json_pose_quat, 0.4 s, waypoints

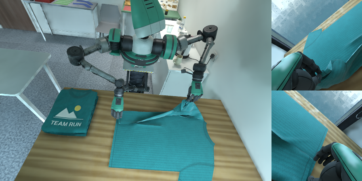R 500 -121 70, -1 -1 -100, 100 0 -1, 39, tips 15 20 124, 21 74 125, 4 74 125, -12 75 122, -27 77 109. L 409 346 177, 0 0 -100, -100 -1 0, 0, tips 17 -47 121, 22 -58 126, 3 -54 124, -13 -51 122, -27 -53 109. Base. Camera 926 -80 829, -64 6 -76, -2 99 10
{"right": {"position": [0.500, -0.121, 0.070], "rotation": [0.003, -0.707, -0.707, 0.006], "gripper": 0.039, "thumb": [0.015, 0.020, 0.124], "index": [0.021, 0.074, 0.125], "middle": [0.004, 0.074, 0.125], "ring": [-0.012, 0.075, 0.122], "little": [-0.027, 0.077, 0.109]}, "left": {"position": [0.409, 0.346, 0.177], "rotation": [0.000, 0.709, -0.705, 0.002], "gripper": 0.000, "thumb": [0.017, -0.047, 0.121], "index": [0.022, -0.058, 0.126], "middle": [0.003, -0.054, 0.124], "ring": [-0.013, -0.051, 0.122], "little": [-0.027, -0.053, 0.109]}, "base": [0.000, 0.000, 0.000]}

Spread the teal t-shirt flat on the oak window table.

{"right": {"position": [0.500, -0.120, 0.070], "rotation": [-0.002, -0.708, -0.706, 0.005], "gripper": 0.040, "index": [0.021, 0.075, 0.125], "little": [-0.028, 0.077, 0.109]}, "left": {"position": [0.440, 0.348, 0.173], "rotation": [-0.004, 0.712, -0.702, 0.002], "thumb": [0.019, -0.064, 0.113], "index": [0.020, -0.041, 0.119], "middle": [0.004, -0.049, 0.121]}}
